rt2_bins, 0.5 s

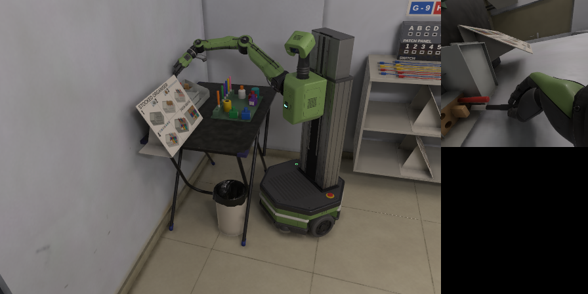R 584 -568 906, 64 -32 -70, 56 81 14, 7, tips 15 35 124, 24 57 126, 7 58 125, -11 43 56. Base. Camera 1054 1443 1628, -29 -80 -53, -93 37 -6

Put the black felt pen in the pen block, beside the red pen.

0 128 128 121 128 128 128 255 128 128 128 128 128 128 128 128 128 128 128 128 128 128 128
